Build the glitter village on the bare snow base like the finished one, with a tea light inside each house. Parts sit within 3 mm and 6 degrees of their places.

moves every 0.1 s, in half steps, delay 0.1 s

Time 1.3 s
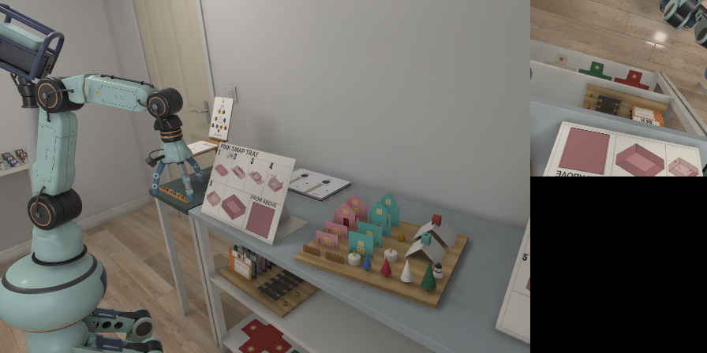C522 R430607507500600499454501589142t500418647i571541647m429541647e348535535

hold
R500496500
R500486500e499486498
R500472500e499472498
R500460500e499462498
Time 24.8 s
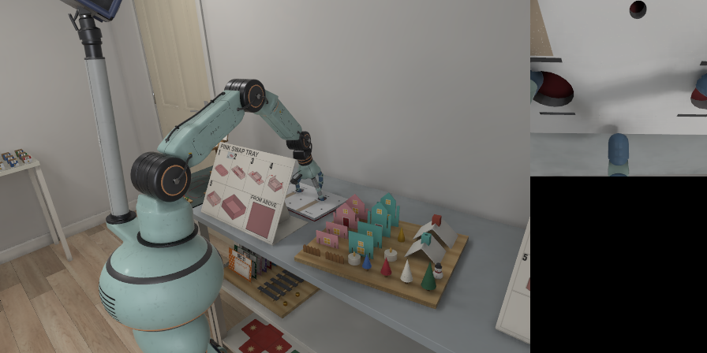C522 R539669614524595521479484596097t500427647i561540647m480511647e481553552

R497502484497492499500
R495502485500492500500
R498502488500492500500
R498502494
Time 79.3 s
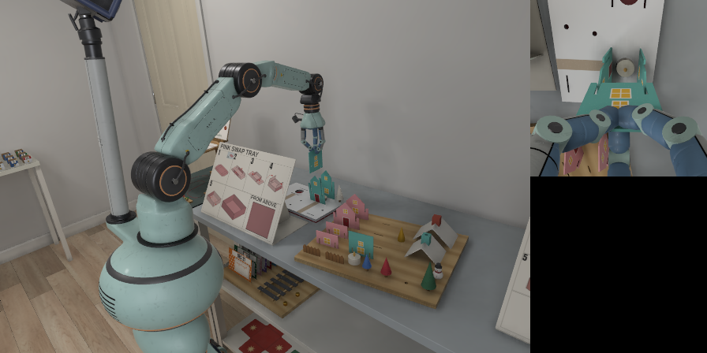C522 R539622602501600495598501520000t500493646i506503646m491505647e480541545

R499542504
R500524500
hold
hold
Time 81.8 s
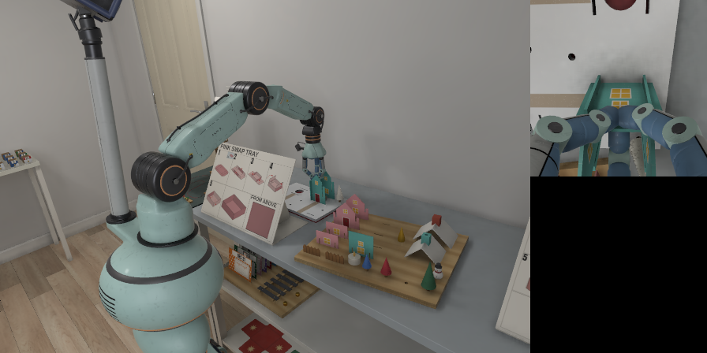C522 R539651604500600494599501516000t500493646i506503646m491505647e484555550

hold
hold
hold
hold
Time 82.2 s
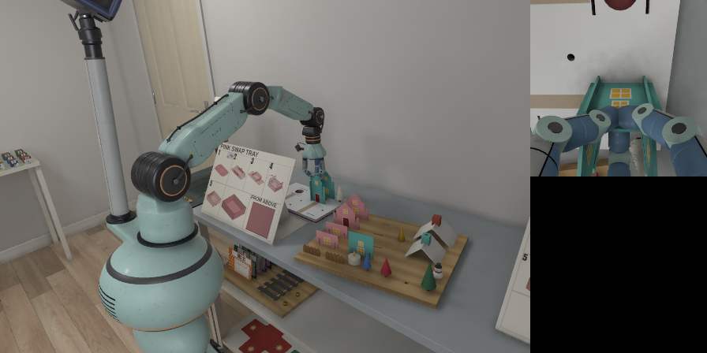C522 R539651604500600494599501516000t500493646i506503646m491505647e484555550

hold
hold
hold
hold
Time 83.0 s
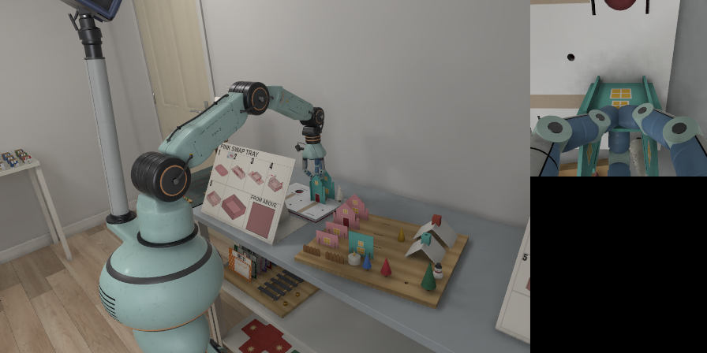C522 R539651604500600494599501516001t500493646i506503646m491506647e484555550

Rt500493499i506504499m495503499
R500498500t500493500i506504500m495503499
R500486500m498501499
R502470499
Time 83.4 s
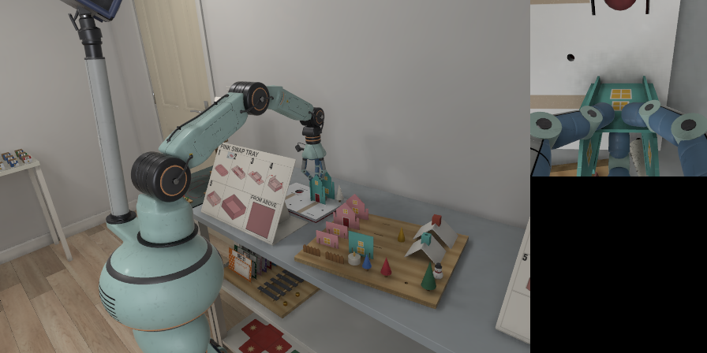C522 R539651604500600494599501516013t500486646i512506646m486509647e484555550

R502452493
R503440482500502500500m500499500
R507438458500504500500
R513446432502506499500
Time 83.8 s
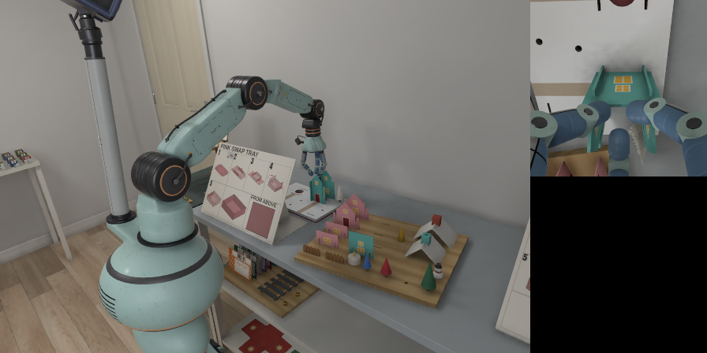C522 R539642603500600494599501516017t500484646i514508646m485509646e483549548

R517464412502506499500
R517484399500508500500
R519498394500510500500
R521508392500508500500
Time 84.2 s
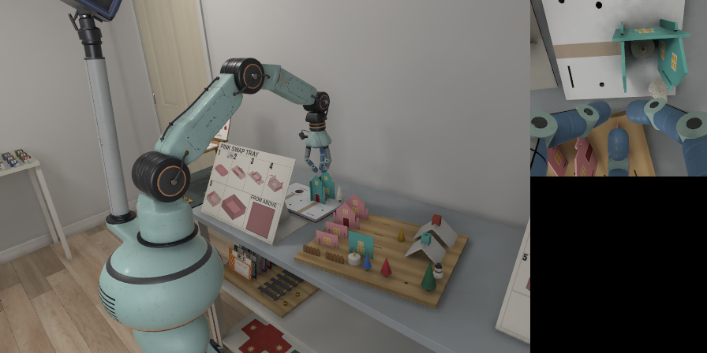C522 R542634585501600495599500511017t500484646i514508646m485508646e482535537

R519512394500508500500
R519514392502510499500
R519514394502508499500
R519514392500508500500
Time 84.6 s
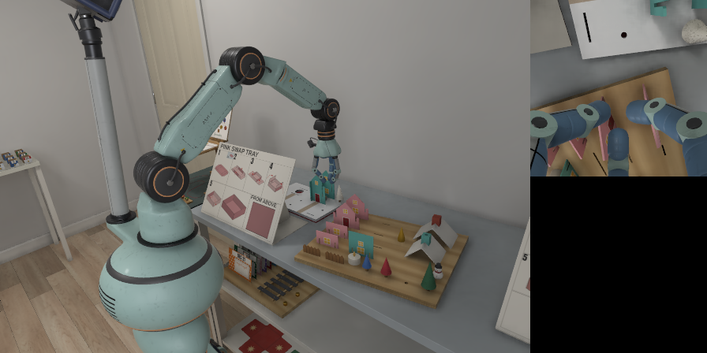C522 R546636561501600497600500504017t500484646i514508646m485508646e484527525

R519512394500508500500
R519514394500508500500
R520514390500510500500
R519514392500510500500
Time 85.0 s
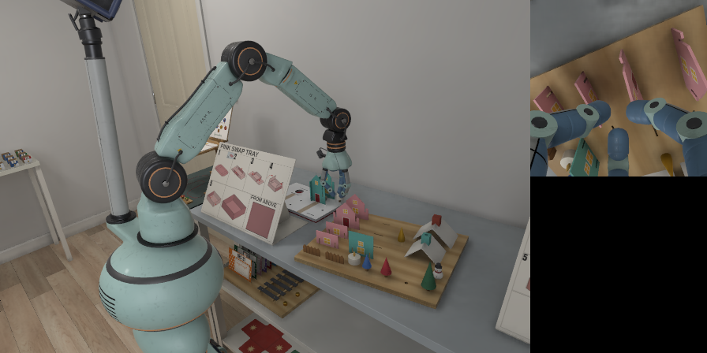C522 R550639538500600498600500498017t500484646i514508646m485508646e486524515

R519514392502508499500
R518516395500508500500
R519518392500508500500
R519520401500508500500
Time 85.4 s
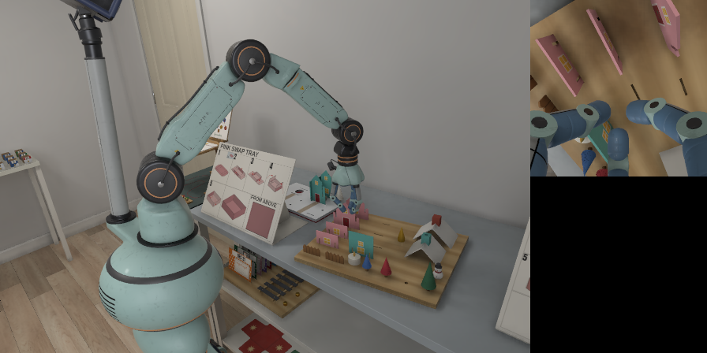C522 R554643514500600499600500491017t500484646i514508646m485508646e489523504

R516522421500506500500
R511522444500504500500
R504514473
hold
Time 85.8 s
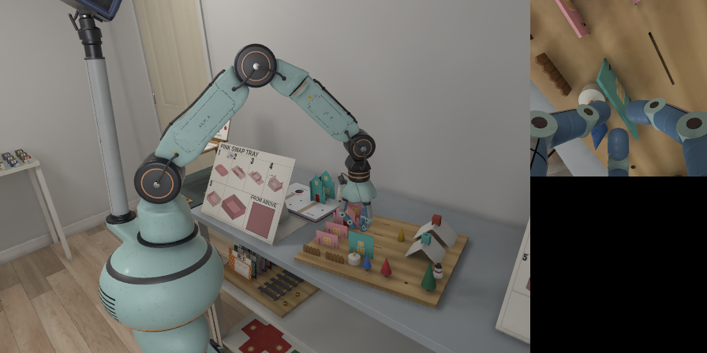C522 R557647497500600500599500487017t500484646i514508646m485508646e494526496

hold
R501500502
Rt500493500i506504500m495503500
R500510500
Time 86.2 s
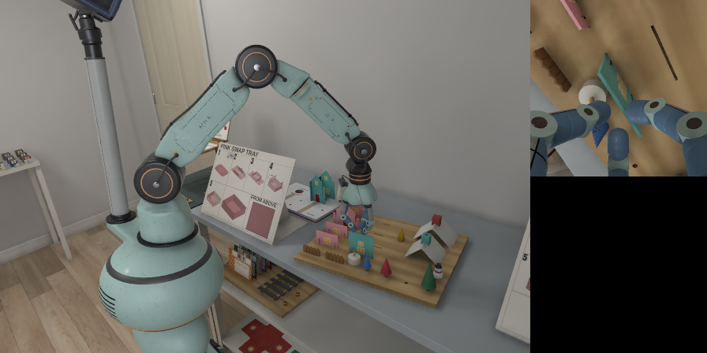C522 R557648496500600500599500487017t500484646i514508646m485508646e494526495

R500520500
R500526500
R500526500
R500516500
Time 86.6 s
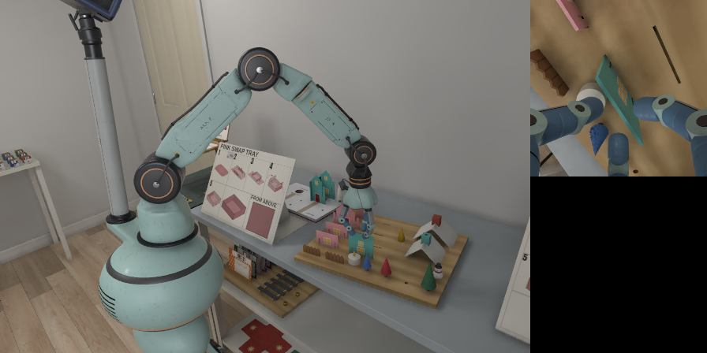C522 R557651496500600499599500487029t500477646i520512646m481511646e496528495

hold
hold
Rt500504500i496498500m504498500
R500502500
Rt500504500i496497500
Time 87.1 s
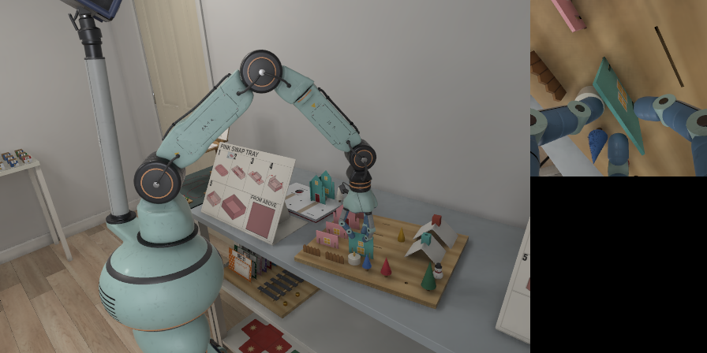C522 R557653496500600499599500487028t500478646i519511646m481511646e497529495

Rt500504500i496497500m504498500
Rt500504500i496497500m504498500
Rt500504500i496498500m504498500
Rt500504500i496498500m504498500
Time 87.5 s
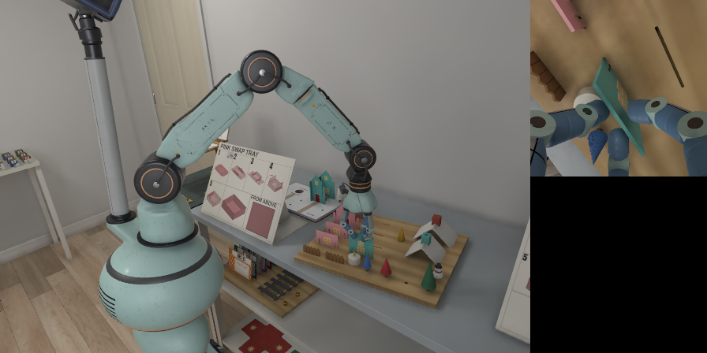C522 R557654496500600499599500487017t500484646i514508647m486508646e497530496

Rt500504500i496498500m504498500
Rt500504500i495497500m504498500
Rt500504500i495497500m504497500
Rt500505500i500500499m501500500
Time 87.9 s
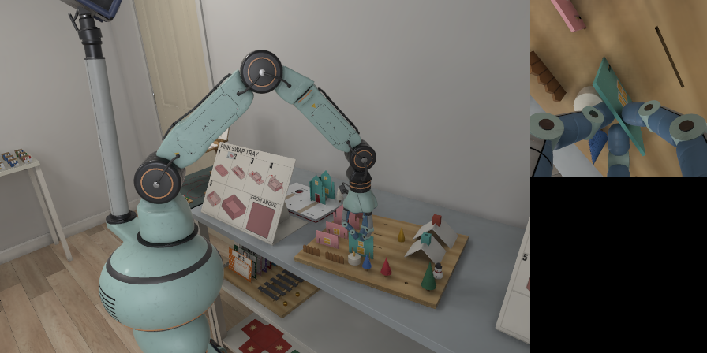C522 R557654496500600499599500487007t500488646i510506647m490506647e497529496

R500498500t500505500i500500499
R500492500t500502499i497498498m502500499
R500484500t500504497i489493495m509495496
R500478500t500509494i482489490m515491491
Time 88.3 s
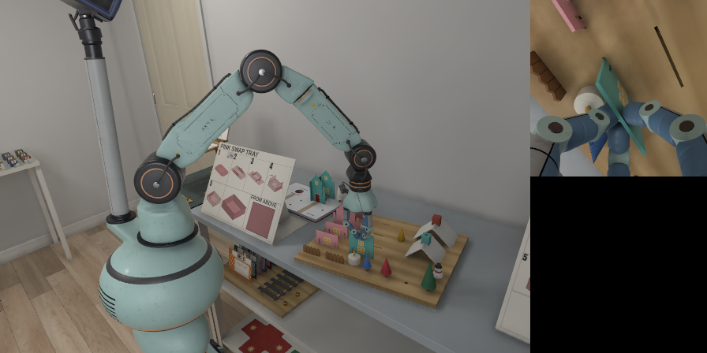C522 R557653496500600499599500487005t500492647i511507647m491505647e496529495

R500474500t500514491i478487485m519490487
R500470500t500514492i479488486m517492489
R500472500m517493489
R500482500i481488486
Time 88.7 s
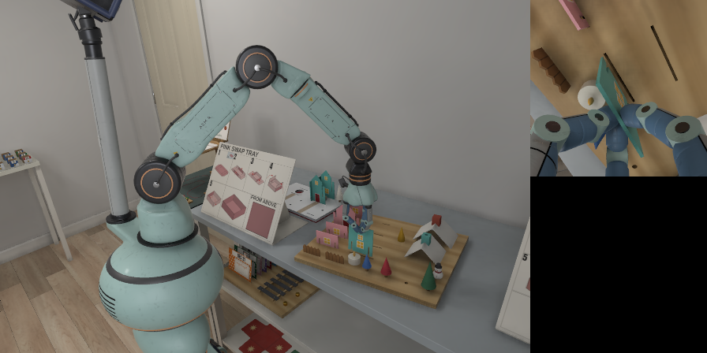C522 R557647496500600499599500487000t500493646i508505647m494502645e494526495

Rm517494489
hold
hold
R499476504
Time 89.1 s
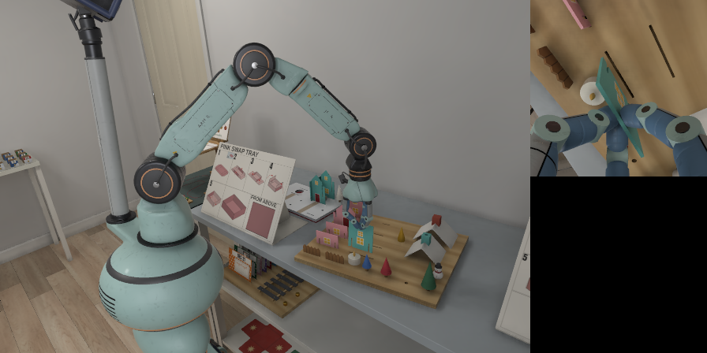C522 R557645496500600499599500487000t500493646i508505647m494502645e493525495

R499450511500496500500
R499432530502488499500
R502432550502478499500i481487486m518495489
R503444571501470502500
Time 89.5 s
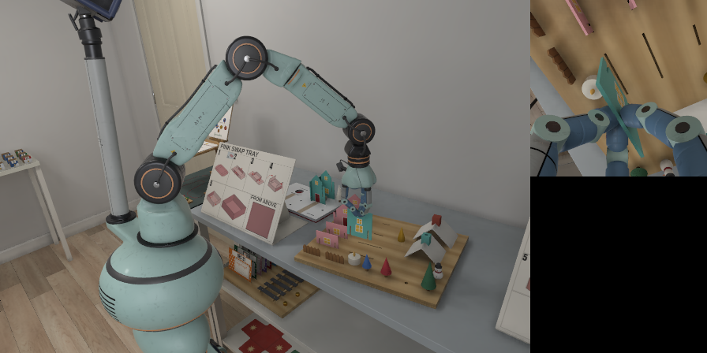C522 R558634500501600500600499493000t500493646i508505647m494502645e489521496

R504462581501466502500
R505478583503466501500
R503486585503464501500
R503492585502464499500
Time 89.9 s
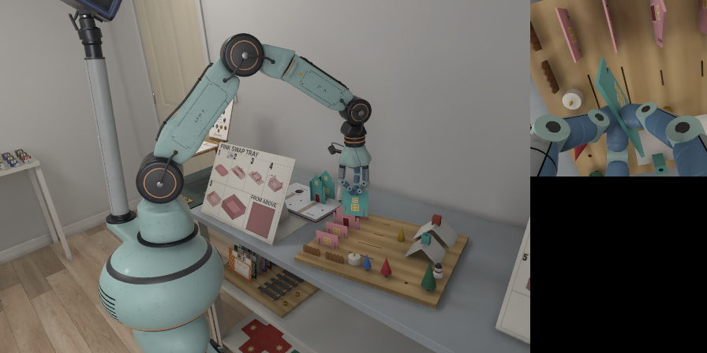C522 R558627518499600501598501518000t500493646i508505647m494502645e486519502

R503496583502464499500i481486486m518496489
R500498582503464501500
R499496585503464501500
R498496583504466499500
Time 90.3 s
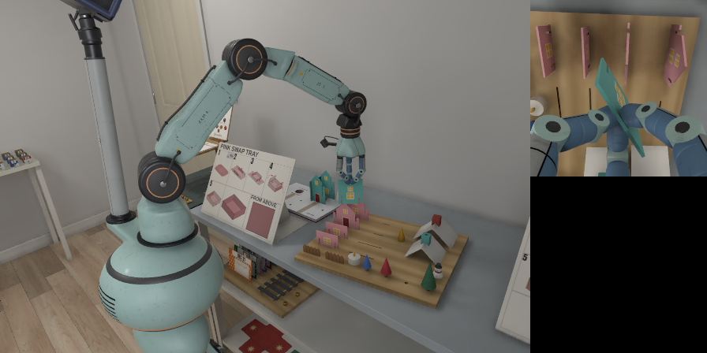C522 R559626536499600501590501544000t500493646i508505647m494502645e487523510

R496496583504464499500m519497489
R496496583503464501500
R494496584503464501500
R492496583504464499500
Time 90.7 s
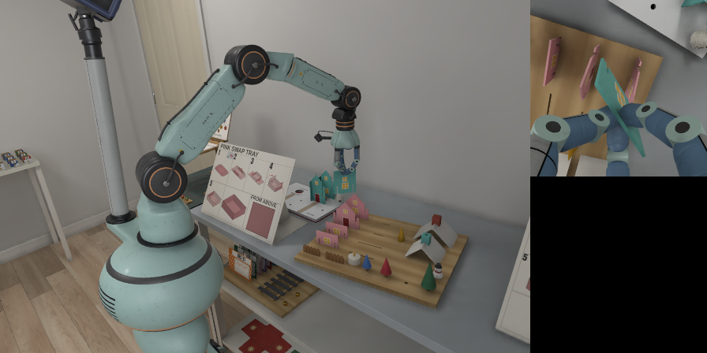C522 R558625554498600502575500567000t500493646i508505647m494503645e487527518

R489496582504466499500
R483494582504466499500
R479496581504464499500t501512493i481485485m518498489
R477498582504464499500
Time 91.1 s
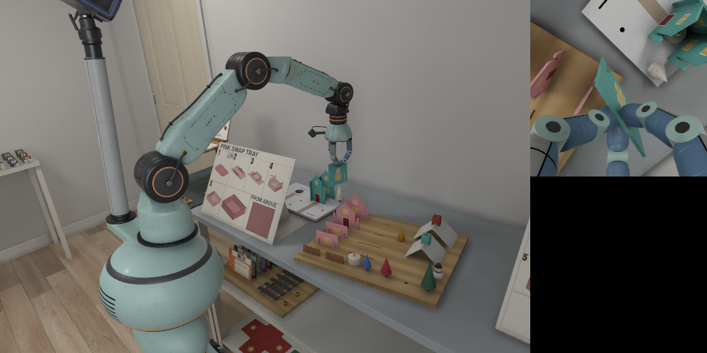C522 R555624572498600504555498584000t500493646i508505647m494503645e487532526

R476506580502466499500
R477514571502470499500t500513492i480489486m517491488
R481524557503476501500
R489530535502484499500
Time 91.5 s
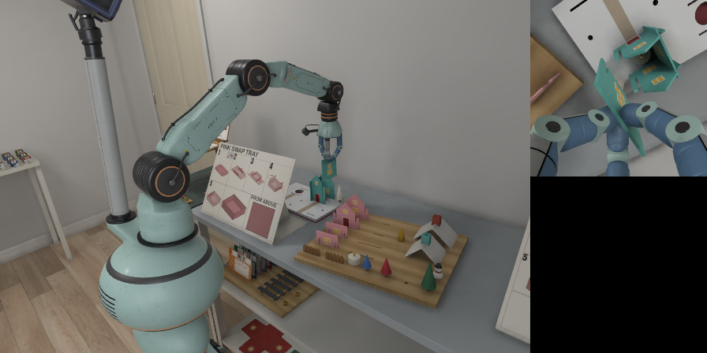C522 R550625589497600504533497594000t500493645i508505647m494502645e486537534

R496532514502494499500
R498522501
hold
hold
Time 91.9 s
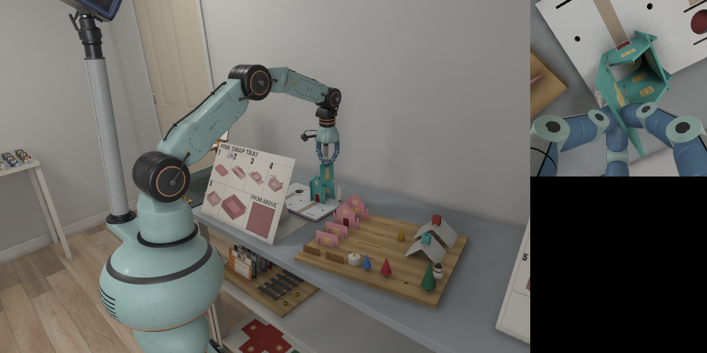C522 R549631592497600505528496596000t500493645i508505647m494502645e487541537

hold
hold
R500502500
R500506500501502502500
R500508500
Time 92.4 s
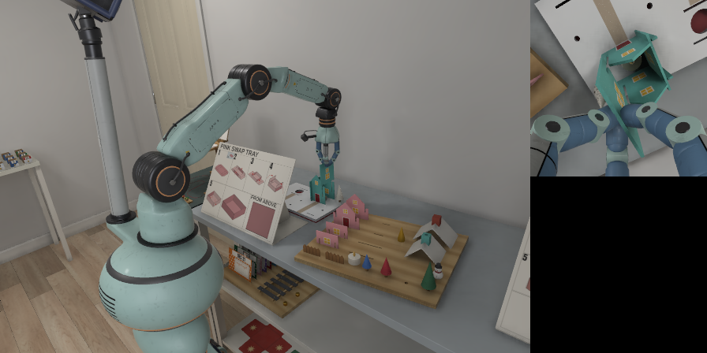C522 R549631592497600505528496596000t500493645i508505647m494502645e487541537

R500510500i481487487
R499512503
R499514503
R500524500
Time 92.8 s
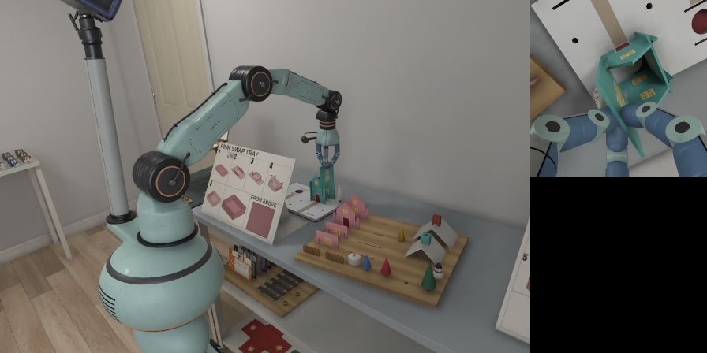C522 R549634592496600506529496596000t500493646i508505647m494502645e488542538

R500536500
R500542500
R500538500
R500530500
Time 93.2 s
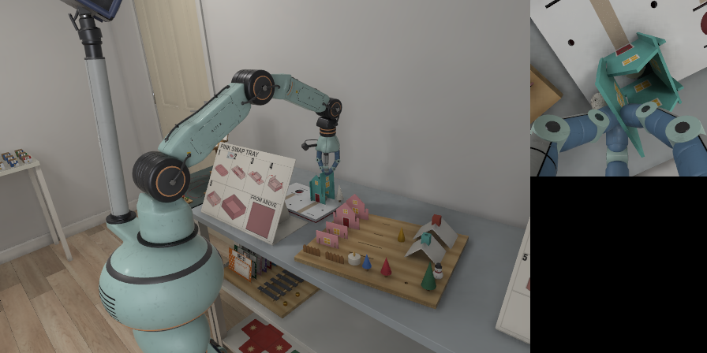C522 R549641592496600505529496596000t500493646i508505647m494502645e489545539

R500520500
R500518500
R500522500
R500526500
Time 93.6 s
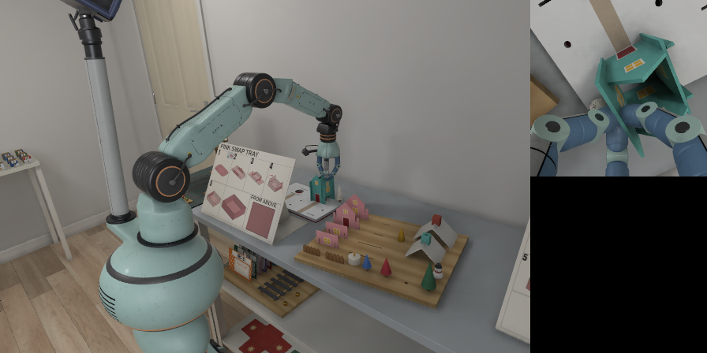C522 R549646592496600506529496596000t500493646i508505647m494502645e490548539

R500524500
R500520500
R500514500
hold
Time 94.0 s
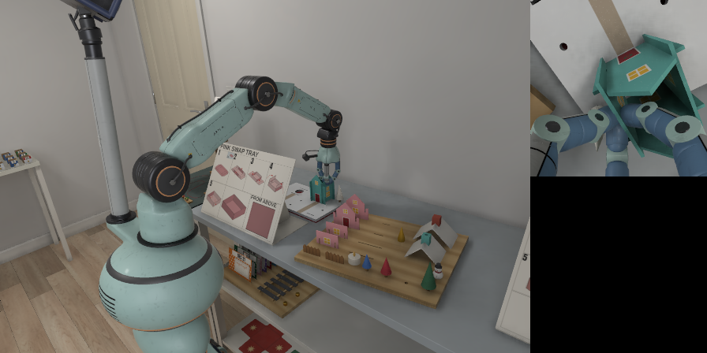C522 R549651592496600506529496596000t500493646i508505647m494502645e491550540

R500502500
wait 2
R500502500t500507497i490493494m509496495
R500504500t500499500i499500500m501500500
Rt500498500i502501500m498501500
Rt500496500i503502500m497502500
